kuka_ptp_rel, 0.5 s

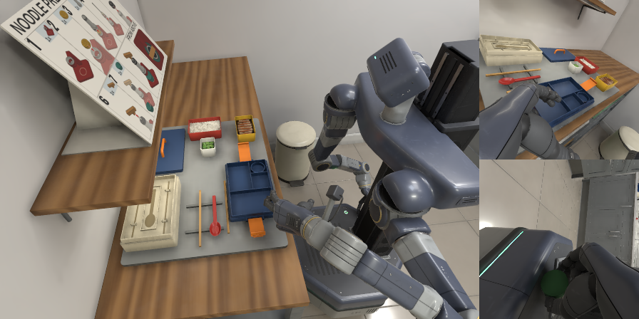R joints 99 12 78 52 -71 -77 65, -150 -138 278, 49 51 -71, -72 69 0, 25, tips 15 18 124, 16 72 125, 6 44 67, -10 40 59, -21 40 54. L joints 87 91 -59 113 140 -66 31, 348 156 908, -28 -77 -57, -94 35 0, 88, tips 15 5 125, 24 -98 126, 6 -98 126, -10 -40 66, -22 -39 59. Torso joints 266. Base. Camera 502 597 1534, -3 -70 -72, -99 10 -5

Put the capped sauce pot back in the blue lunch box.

R: PTP_REL {A1 -3.92, A2 0.15, A3 0.56, A4 6.82, A5 2.50, A6 -4.80, A7 -4.77}
R: GRIP(10.7)
R: SET_middle({middle_x 0.0, middle_y 0.0, middle_z -3.2})
R: SET_ring({ring_x 0.0, ring_y 0.9, ring_z -1.4})
R: SET_little({little_x -0.5, little_y 1.3, little_z -2.8})
